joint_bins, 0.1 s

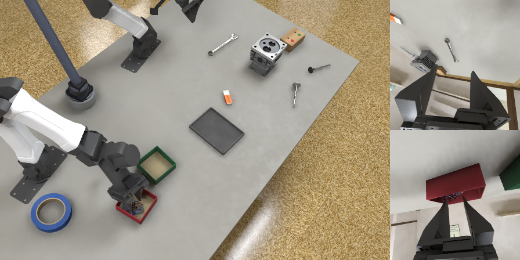R joints 17 -12 142 10 110 22, 373 -250 41, 68 -15 -72, 21 98 0, 34. L joints -58 -41 125 64 76 -3, 186 426 162, 48 31 -82, -72 67 -18, 75. Camera 651 -612 1156, -18 51 -84, 88 46 9

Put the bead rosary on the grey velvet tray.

128 131 131 121 128 128 116 128 128 128 128 128 128 255
